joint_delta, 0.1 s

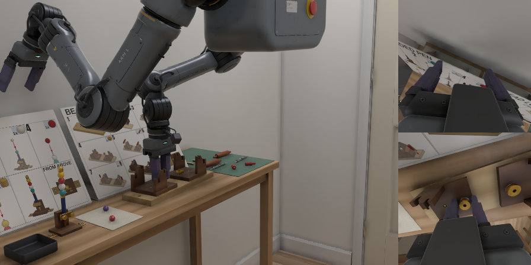R joints 57 12 -94 85 -75 -31 163, 369 -12 49, 0 0 -100, -4 -100 0, 31. L joints 29 13 -11 104 6 -104 16, 614 291 344, 48 21 -85, 26 -96 -8, 94. Torso joints 626. Base. Camera -584 1007 464, 61 -77 -20, -79 -61 -2

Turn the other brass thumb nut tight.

R518497475503514518344507 B500500500
